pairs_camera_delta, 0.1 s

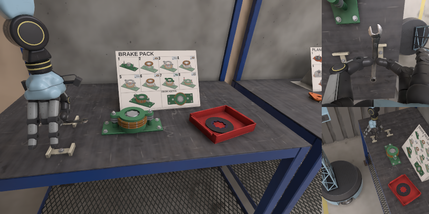R -331 52 581, 5 87 49, 6 48 -87, 5, tips 0 -17 158, 30 113 166, 0 11 160, -30 112 167. Base. Camera 447, 4 -87 -49

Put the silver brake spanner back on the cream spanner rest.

position x=-6 y=+15 z=-11 rotation rx=-0.3 ry=-5.0 rz=+0.8 grip=-5 thumb thumb_x=+0 thumb_y=+4 thumb_z=-2 index index_x=+0 index_y=+1 index_z=-1 middle middle_x=+0 middle_y=-5 middle_z=-3 ring ring_x=+0 ring_y=+5 ring_z=-4 | base forward=+0 left=+0 turn_left=+0.0
